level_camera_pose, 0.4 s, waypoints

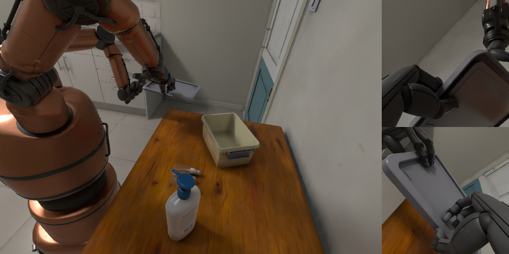R -82 362 730, 3 99 16, 32 -16 94, 5, tips 14 25 91, 15 49 92, 5 37 58, -8 34 52. L -146 352 831, 95 0 -32, 0 100 0, 0, tips 12 -32 104, 18 -42 105, 3 -43 104, -12 -43 102. Camera 537, 4 59 81, 100 -6 0
R479590433503599516532484594005t500500500i500500500m500500500r500500500 L463588458595500468500600500000t500500500i500500500m500500500r500500500

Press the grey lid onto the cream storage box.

R480590433503599516531484594000t502516491i504485491m500500497r500500498 L463588458595499468501600500000t500497499i500502499m500500499
